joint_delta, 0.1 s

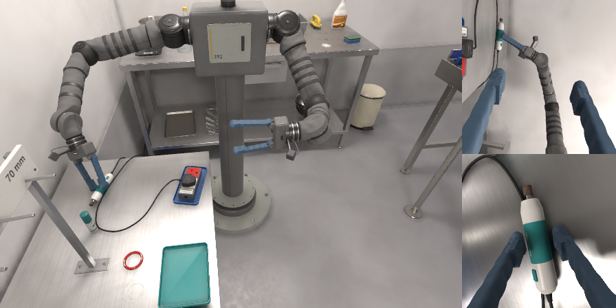R joints 64 77 -86 83 -82 47 -3, 560 -518 32, 45 30 -84, -20 -88 -42, 38. L joints 41 21 -25 83 -94 84 2, 588 4 254, 0 -100 -8, 0 -8 100, 90. Camera 1264 -26 783, -75 1 -66, 3 100 -2

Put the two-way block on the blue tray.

R537544502572406537565510
